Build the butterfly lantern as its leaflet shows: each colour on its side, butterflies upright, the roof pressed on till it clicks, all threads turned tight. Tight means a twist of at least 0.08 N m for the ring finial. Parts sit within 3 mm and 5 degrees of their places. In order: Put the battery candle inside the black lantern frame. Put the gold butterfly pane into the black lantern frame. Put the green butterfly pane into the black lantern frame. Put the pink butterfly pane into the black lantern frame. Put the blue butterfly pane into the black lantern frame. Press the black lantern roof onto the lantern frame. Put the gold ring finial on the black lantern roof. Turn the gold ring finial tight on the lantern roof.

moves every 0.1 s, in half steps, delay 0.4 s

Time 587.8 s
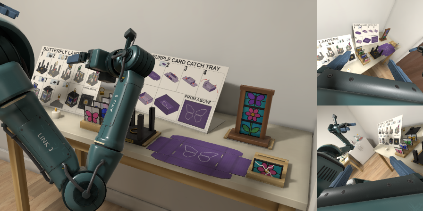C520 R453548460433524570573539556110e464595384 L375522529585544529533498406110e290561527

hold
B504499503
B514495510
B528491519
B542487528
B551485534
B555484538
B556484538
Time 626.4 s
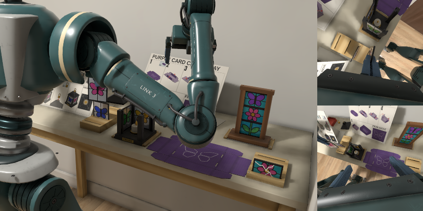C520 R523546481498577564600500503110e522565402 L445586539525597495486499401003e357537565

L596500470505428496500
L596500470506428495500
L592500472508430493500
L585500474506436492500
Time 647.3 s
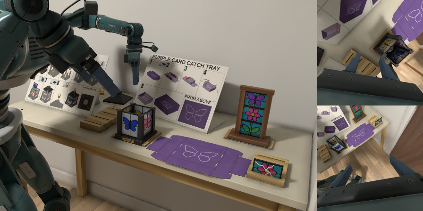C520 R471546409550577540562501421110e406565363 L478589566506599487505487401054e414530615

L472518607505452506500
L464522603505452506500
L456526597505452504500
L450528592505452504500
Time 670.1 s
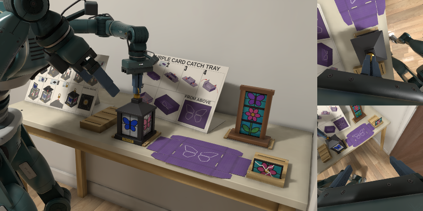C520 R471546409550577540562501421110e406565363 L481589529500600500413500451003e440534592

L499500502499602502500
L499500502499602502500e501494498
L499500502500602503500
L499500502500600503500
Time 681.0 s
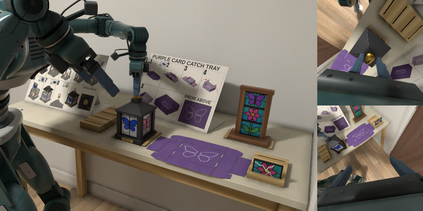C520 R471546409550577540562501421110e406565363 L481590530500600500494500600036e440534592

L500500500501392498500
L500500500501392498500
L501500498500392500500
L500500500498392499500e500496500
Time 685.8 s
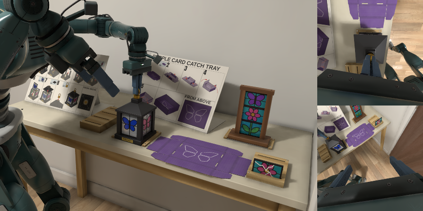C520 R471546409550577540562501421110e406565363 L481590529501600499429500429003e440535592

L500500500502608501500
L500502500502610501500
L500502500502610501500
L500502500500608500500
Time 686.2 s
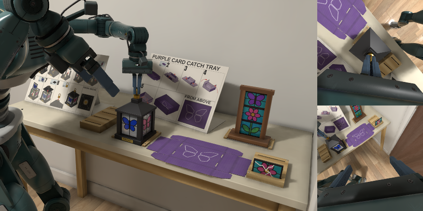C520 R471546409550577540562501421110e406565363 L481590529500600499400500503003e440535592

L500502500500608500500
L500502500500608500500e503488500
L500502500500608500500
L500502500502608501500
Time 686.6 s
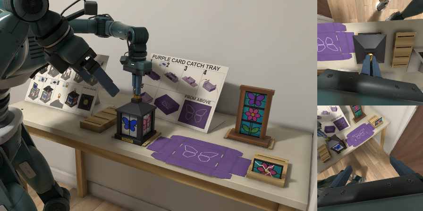C520 R471546409550577540562500421110e406565363 L481590529500600500434500575003e440535592

L500502500500608500500
L500502500500608500500
L500502500502584501500
L500502500500540500500
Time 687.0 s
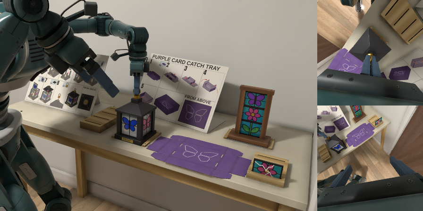C520 R471546409550577540562501421110e407565362 L481590530500600500509500600003e440533592

L500502500500510500500
hold
hold
L500502500500498500514
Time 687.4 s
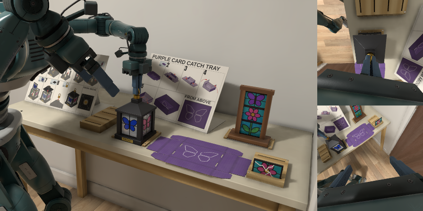C520 R471546409550577540562501421110e407565362 L481590530500600500569500572003e440534592

hold
hold
L500498500500500500500
L500498500500476500519
L502498501500432500500
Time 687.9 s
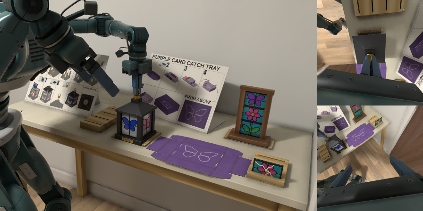C520 R471546409550577540562501421110e407565362 L481590530500600500570500571005e440534592

L502500501500402500500
L500500500500394500500
L500500500500392500500
L500500500501392498500
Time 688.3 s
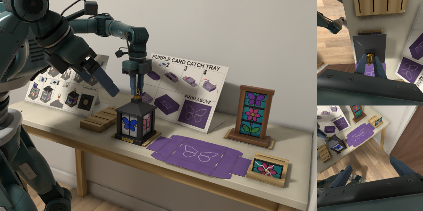C520 R471546409550577540562501421110e407565362 L481590530500600500565500576026e440534592

L500502500501392498500
L498502499500392500500e499496502
L498500499500392500500
L500500500500392500500
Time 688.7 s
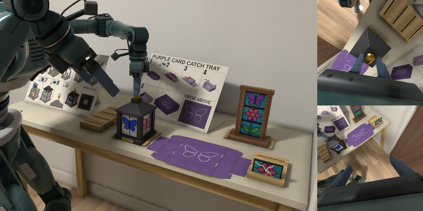C520 R471546409550577540562501421110e407565362 L481590530500600500494500600036e440534592

L500500500500392500500
L500500500500392500500
L500500500501392498500
L500500500501392498500
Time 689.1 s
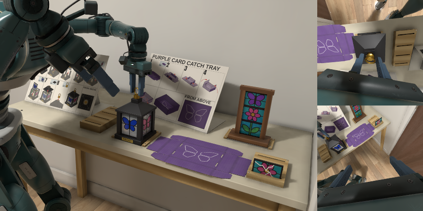C520 R471546409550577540562500421110e406565363 L481590530500600500423500564036e440534592

L500500500500392500500
L500500500500392500500
L500500500501392498500e500496500
L500500500501392498500
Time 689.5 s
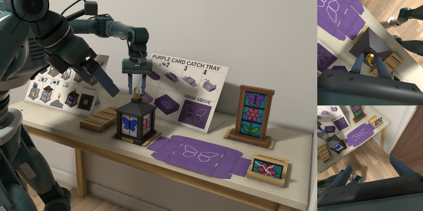C520 R471546409550577540562501421110e406565363 L481590530500600500401500488036e440535592

L500500500501392498500
L500500500500392500500
L500500500500392500500
L500500500501392498500
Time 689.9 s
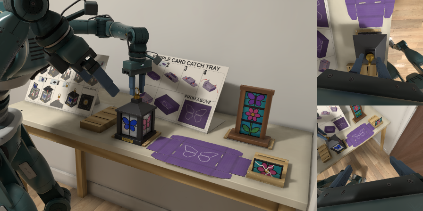C520 R471546409550577540562501421110e406565363 L481590530500600500441500420036e440535592

L500500500501392498500
L500500500500392500500e501498498
L500500500500392500500
L500500500501392498500
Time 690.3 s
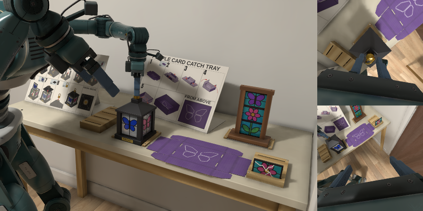C520 R471546409550577540562501421110e406565363 L481590530500600500518500402036e440536592

L500500500501392498500
L500500500500392500500
L500500500500416500500
L500500500500460500500
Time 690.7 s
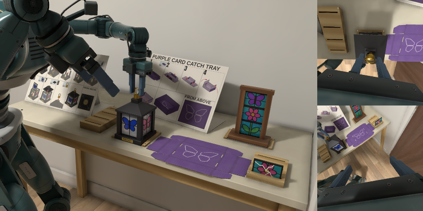C520 R471546409550577540562501421110e406565363 L481590530500600500584500445036e440536592

hold
hold
L500500500500500500463
hold
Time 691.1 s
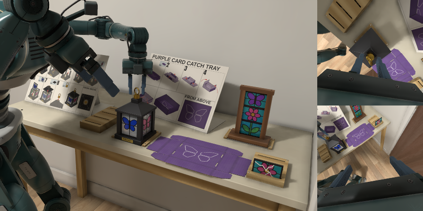C520 R471546409550577540562501421110e406565363 L481590530500600500599500517036e440537592

hold
hold
hold
hold
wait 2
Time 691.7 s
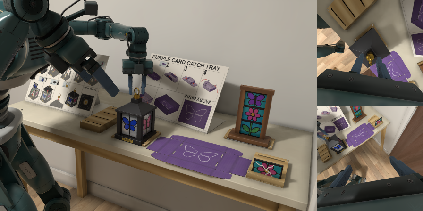C520 R471546409550577540562501421110e406565363 L481590530500600500598500521036e440537592

hold
hold
L500500500500524500500
L500500500500568500500e501494498
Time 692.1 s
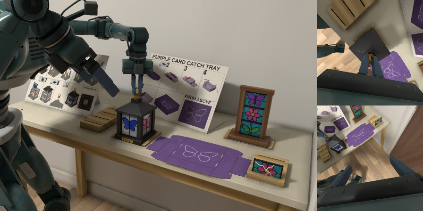C520 R471546409550577540562501421110e406565363 L481590530500600500598500521007e440537592

L500500500499598502500
L500500500499606502500
L500500500500608500500
L500500500499608502500
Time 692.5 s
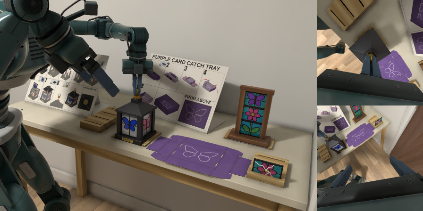C520 R471546409550577540562501421110e406565363 L481590530500600500599500514003e440537592

L500500500499608502500
L500500500499608502500
L500500500500608503500
L500500500500608503500
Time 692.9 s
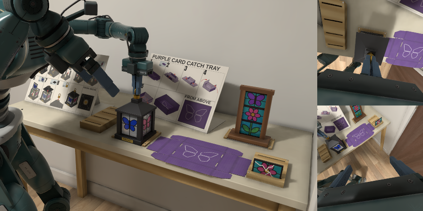C520 R471546409550577540562501421110e406565363 L481590530500600500581500441003e440536592

L499500502500608503500
L499502502500608503500e502492501
L499500502500608503500
L500500500502608501500
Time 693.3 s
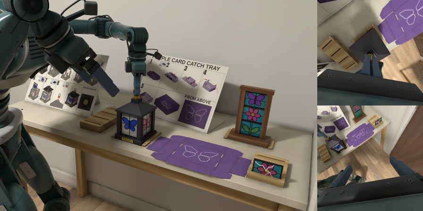C520 R471546409550577540562501421110e406565363 L481590530501600500513500401003e440536592

L500500500502608501500
L500502500502608501500
L499502502502608501500
L499502502502608501500e500490500
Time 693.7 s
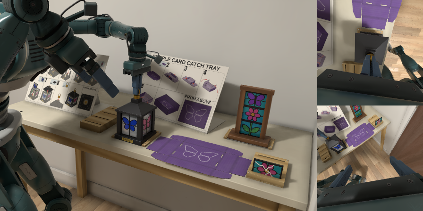C520 R471546409550577540562501421110e407565362 L481590529501600499437500422003e440535593

L500502500502608501500
L500502500502608501500
L500502500502608501500
L500502500502608501500
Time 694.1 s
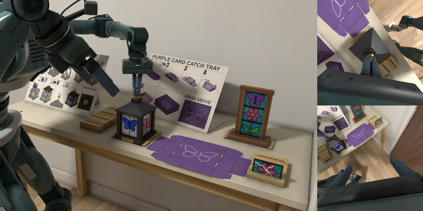C520 R471546409550577540562501421110e407565362 L481590529500600499400500493003e440535593

L500502500500608500500
L500502500500608500500
L500502500500610500500
L500502500500610500500
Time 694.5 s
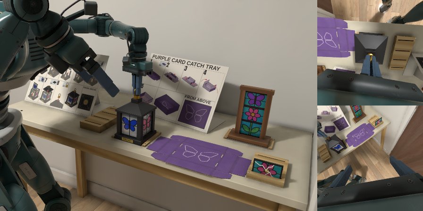C520 R471546409550577540562501421110e406565363 L481590529500600499426500567003e440534592

L500502500500608500500
L500502500500608500500e500492500
L500502500500584500500
L500502500500540500500
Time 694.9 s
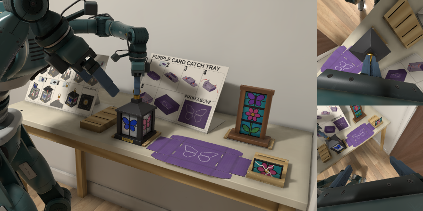C520 R471546409550577540562501421110e407565363 L481590530500600500499500600003e440534592

hold
hold
L500502500500500500514
hold
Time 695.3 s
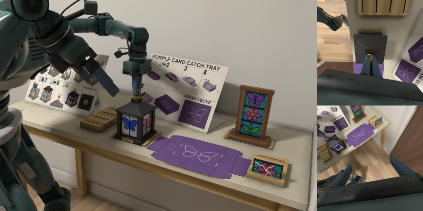C520 R471546409550577540562500421110e406565363 L481590530500600500567500574003e440533592

hold
hold
L500498500500492500519
L500498500500458500500
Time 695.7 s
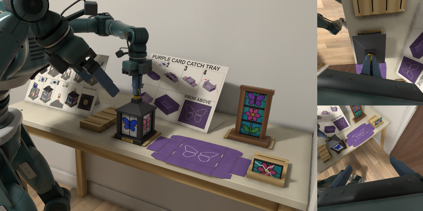C520 R471546409550577540562501421110e406565363 L481590530500600500571500571006e440533592

L500498500500422500500
L500500500500406500500
L500500500501404498500
L500500500501404498500
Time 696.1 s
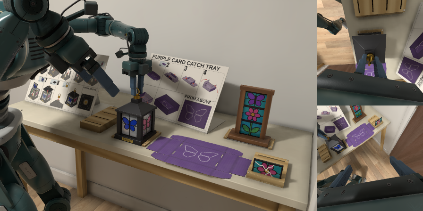C520 R471546409550577540562501421110e406565363 L481591530500600500569500572026e440533592

L500500500500404500500
L500502500500402500500
L500500500500402500500
L500500500500404500500
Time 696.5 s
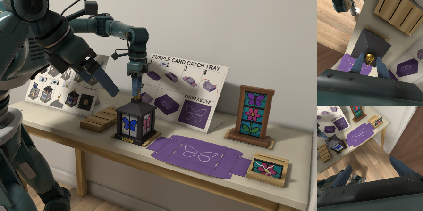C520 R471546409550577540562501421110e406565363 L481590530500600500512500599036e440534592

L500500500500404500500e501498498
L500500500501402498500
L500500500501402498500
L500500500500404500500
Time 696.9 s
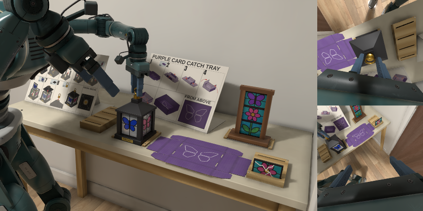C520 R471546409550577540562501421110e406565363 L481590530500600500442500582036e440535592

L500500500500410500500
L500500500500444500500
L500500500501480498500
hold
